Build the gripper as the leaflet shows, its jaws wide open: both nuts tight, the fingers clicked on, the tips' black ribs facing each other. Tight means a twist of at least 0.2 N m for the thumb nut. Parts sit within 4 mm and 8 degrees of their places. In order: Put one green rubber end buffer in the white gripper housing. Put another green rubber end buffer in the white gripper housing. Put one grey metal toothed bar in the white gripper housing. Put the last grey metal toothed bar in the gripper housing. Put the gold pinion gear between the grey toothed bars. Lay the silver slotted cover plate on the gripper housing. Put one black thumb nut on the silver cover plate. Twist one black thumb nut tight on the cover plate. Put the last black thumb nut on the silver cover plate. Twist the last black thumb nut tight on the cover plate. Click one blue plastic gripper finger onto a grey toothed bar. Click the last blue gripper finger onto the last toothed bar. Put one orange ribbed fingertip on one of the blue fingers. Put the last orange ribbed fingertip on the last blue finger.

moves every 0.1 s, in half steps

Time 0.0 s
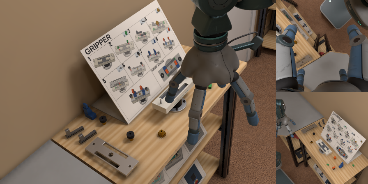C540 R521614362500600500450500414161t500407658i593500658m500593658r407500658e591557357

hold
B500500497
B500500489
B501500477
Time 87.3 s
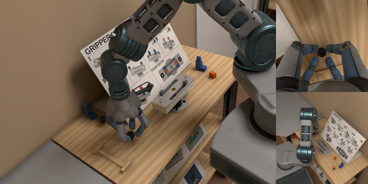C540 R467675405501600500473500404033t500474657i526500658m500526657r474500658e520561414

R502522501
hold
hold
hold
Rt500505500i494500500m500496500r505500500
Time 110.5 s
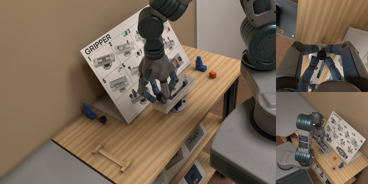C540 R494657426500600500463500593030t500475658i525500657m500525658r475500658e550547423

R500500500500386500500
R500500500500388500500
R500500500500388500500
R500500500500386500500
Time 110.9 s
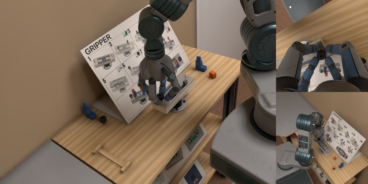C540 R494657426500600500404500526030t500475658i525500657m500525658r475500658e551547423

R500500500501386498500
R500500500501388498500
R500500500500388500500
R500500500500386500500
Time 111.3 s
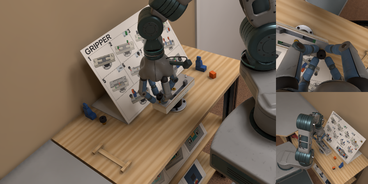C540 R494657426500600500415500447030t500475658i525500657m500525658r475500658e550547423

R502500501500386500500e506506502
R500500500500388500500
R502500501500388500500
R498500499499386502500
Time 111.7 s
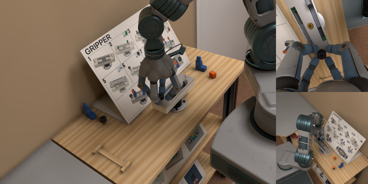C540 R494657426500600500481500402030t500475658i525500657m500525658r475500658e551548423

R498500499499386502500
R502500501502388501500
R500500500502388501500
R500500500500386500500t500505500i496500500m500494500r505500500
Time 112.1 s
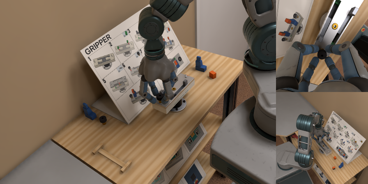C540 R494657426500600500559500419030t500475658i525500657m500525658r475500658e551547423

R500500500500386500500
R500500500500412500500t500506500i496500501m500494500r505500500
R500500500500456500500i496500501m500499500r505500500
Rt500500499i500500499m500499499r505500500
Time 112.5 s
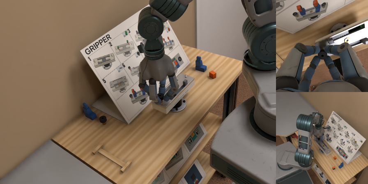C540 R494657426500600500595500468022t500480658i522500658m500521659r480500658e551547423

Rt500502499i497500499m500497499r501500500
R500500500t500506497i492500496m500490496r506500496
R500500500500508500500t500509496i486500494m500486494r511500494
R500500500500548500500m500486494
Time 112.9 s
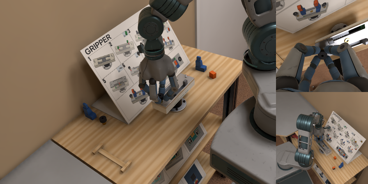C540 R494657426500600500594500466020t500481657i521500658m500520658r481500657e551547423

R500498500500594500500t500508497
R500498500500618500500i487500494m500486493r511500494
R500500500500622500500t500510496i485500493m500485493r513500494
R500500500500622500500t500511495i484500492m500483492r514500493e504504501
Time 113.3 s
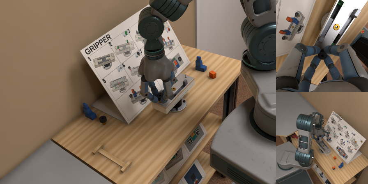C540 R494657426500600500545500411020t500481658i521500658m500520658r482500657e550547423

R501498498500622500500i483500492r515500493
R502498499500622500500r514500493
R501500498500622500500
R501500498500622500500
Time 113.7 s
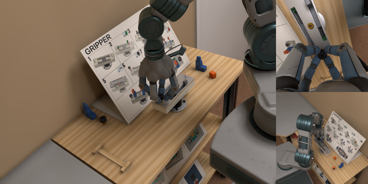C540 R494657426500600501459500409019t500481658i521500658m500519658r482500657e551547423

R501498498498622499500
R501500498498622499500
R499500496500622500500
R499498496500622500500
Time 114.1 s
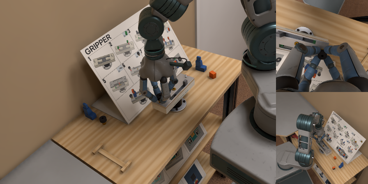C540 R494657426500600501403500475019t500481658i520500658m500520658r482500657e550547423

R499500498498620499500
R499500498498620501500e501504502
R497498497500622500500
R497498497500622500500
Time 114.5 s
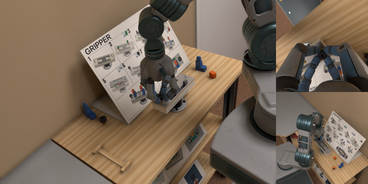C540 R495657426500600500419500559020t500481657i520500658m500520658r482500657e550547423

R497500497500622500500
R497500497499622502500
R496500499499622502500
R496500499499622502500
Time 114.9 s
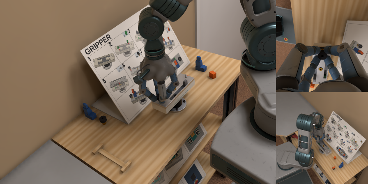C540 R495658426501600500494500600019t500481657i520500658m500520658r482500657e550547423

R496500499500622500500
R496500499500622500500e504504501
R496500499500622500500t500508497i488500495m500487494r512500495
R498498499501622502500t500502499i496500498m500495498r504500498
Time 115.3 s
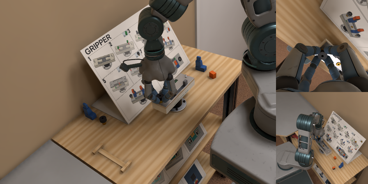C540 R494658426500600500573500568020t500481657i521500658m500520658r482500657e550547423

R498500501500614500500t500499500i501500500m500501500r499500500
R498500501500574500500t500497500i503500500m500503500r497500500
Rt500495500i505500500m500505500r495500500
R500500500t500494500m500505499r495500500
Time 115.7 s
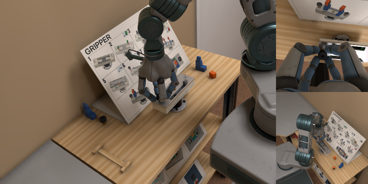C540 R494657426500600500598500519026t500478658i524500658m500523659r479500658e550547423

Rt500496500i502500500m500503499
Rt500499500m500501499
R500500500500476500500m500499500
R500500500500432500500m500499500
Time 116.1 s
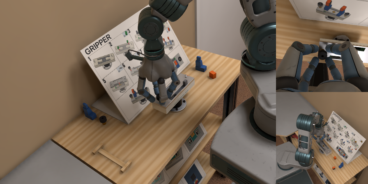C540 R494657426500600500597500526032t500475658i526500658m500526658r475500658e550547423

R500500500500398500500
R502500501500386500500
R502500501500386500500
R500500500500386500500
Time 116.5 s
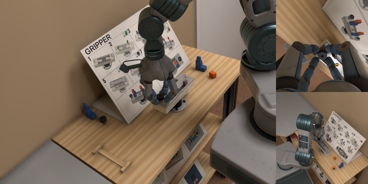C540 R494657426500600500551500586031t500475658i526500658m500525658r475500658e550547423

R500500500500386500500
R500500500500386500500
R500500500500386500500
R500500500500386500500
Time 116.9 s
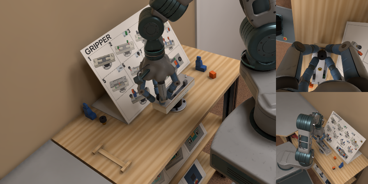C540 R494657426500600500471500596031t500475658i526500658m500525658r475500658e550547423

R500500500500386500500
R500500500500386500500
R499500502500386500500
R500500500500386500500
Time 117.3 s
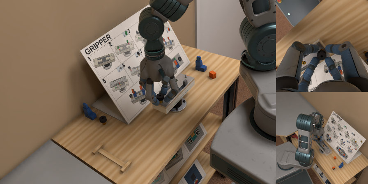C540 R494658426500600500410500543031t500475658i526500658m500525658r475500658e550547423

R500500500500386500500
R500500500500386500500
R500500500500386500500
R500500500502386501500
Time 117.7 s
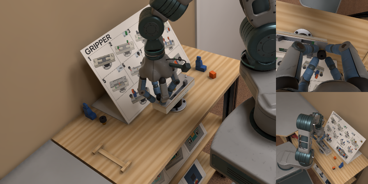C540 R494658426500600499407500463031t500475658i526500658m500525658r475500658e550547423

R500500500502386501500e504508501
R500498500502384501500
R502498501500386500500
R498500499500386500500
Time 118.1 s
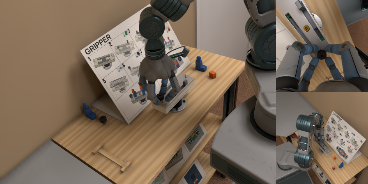C540 R494657426500600500465500406031t500475658i526500658m500525658r475500658e551548423

R498502499500386500500
R501500498500386500500
R500498500502386501500t500505500i494500500m500494500r506500500
R500500500502386501500
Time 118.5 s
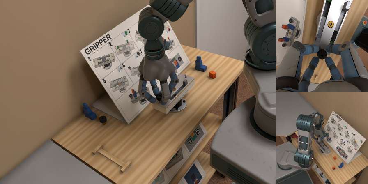C540 R494657426500600500546500411029t500476658i525500658m500524658r476500658e551548423

R502500501500410500500t500506500i494500500m500494500r506500500
R502500501500454500500i498500500m500494500r506500500
R500500500t500502499i497500499m500497499r502500499
Rt500509495i485500493m500485493r514500493
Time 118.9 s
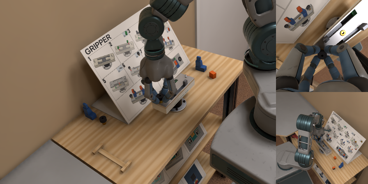C540 R494657426500600500578500437022t500480658i522500659m500520659r480500659e551547423

Rt500517491i473500485m500474485r525500485
R500500500500508500500t500522487i466500478m500467478r532500479
R500498500500546500500
R500498500500588500500i468500479
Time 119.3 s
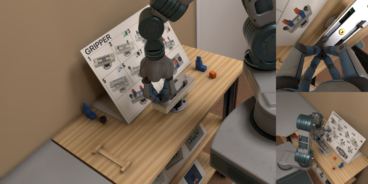C540 R494658426500600500569500427018t500482657i519500658m500519658r482500657e551547423

R500498500500610500500
R500498500500614500500
R500498500500614500500
R501498498500614500500e504506501
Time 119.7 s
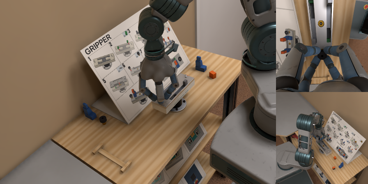C540 R494658426500600500495500400018t500482657i519500658m500518658r482500657e550547423

R501498498500614500500
R501498498500612500500
R501498498500612500500
R501498498500614500500
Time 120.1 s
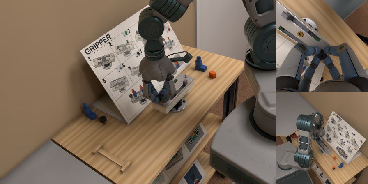C540 R494658426500600501423500436018t500482657i519500657m500518657r482500657e551548423

R501498498500614500500
R501498498498614499500
R501498498498614499500
R499498498500612500500
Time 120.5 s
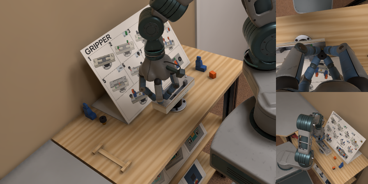C540 R494658426500600500401500513018t500482657i519500657m500518658r482500657e550547423

R499498498500612500500
R499496498500614500500
R499496498500614500500
R499498498500614500500
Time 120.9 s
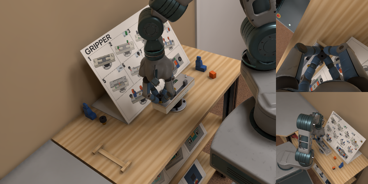C540 R494658426501600500442500582018t500482657i519500657m500519658r482500657e550547423

R499498498499614502500
R498496499499614502500t500520489i469500480e508504502
R498496499500614500500
R498496499499614502500
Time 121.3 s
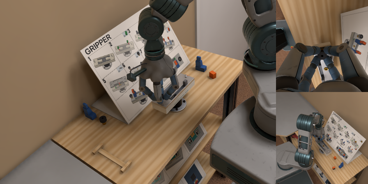C540 R494658426501600500520500598018t500482657i519500658m500519658r482500657e550548423

R498498499499614502500
R498498499500608500500
R498498499500570500500
hold
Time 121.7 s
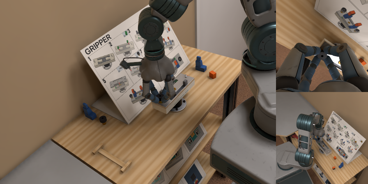C540 R494658426500600500578500563018t500482657i519500657m500519658r482500657e550547423

hold
hold
R498498499500504500500t500510495i483500491m500482490r517500491
Rt500499500i501500500m500500501r501500500
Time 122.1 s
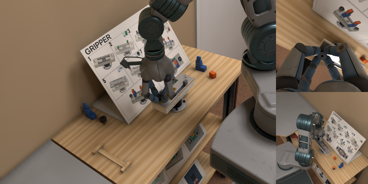C540 R494658426500600500579500561019t500482657i519500657m500519658r481500657e550547423

Rt500498500i502500500m500502500r498500500
Rt500496500i504500500m500504500r496500500
Rt500496500i504500500m500503499r497500499
Rt500497500
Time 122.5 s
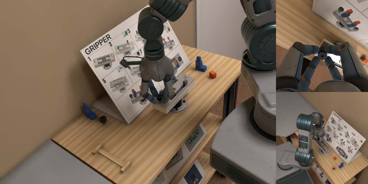C540 R494657426500600500580500560028t500477657i524500658m500524658r478500657e550547423

Rt500499500i502500500
R502500501t500499500m500502500r498500500
hold
Rm500501500
hold
Rt500499501
hold
R500498500
R498484499500496500500
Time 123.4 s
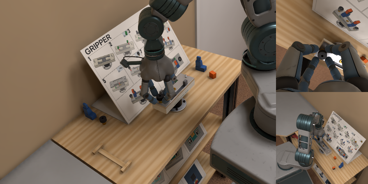C540 R494657426500600500580500560032t500475658i525500658m500525658r475500657e550547423

R494472498500492500500
R488474497500484500500
R481482493500476500500
R473486491500470500500
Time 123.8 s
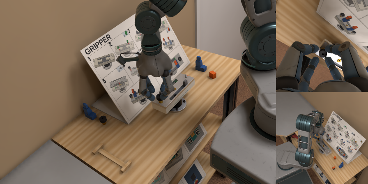C540 R492652425500600500573500569032t500475658i525500658m500525658r475500657e551546423

R470488488500466500500
R457490484500454500500
R443490479500438500500i501500500r499500500
R424494474500422500500
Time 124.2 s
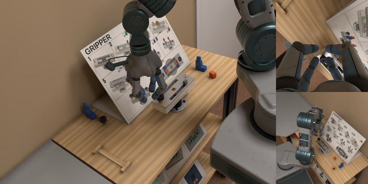C540 R483650422500600500545500589032t500475658i525500658m500525658r475500657e545548422

R411500468500412500500
R401508466500406500500
R399516467500404500500t500499500m500501500
R400524472501404498500e404546481
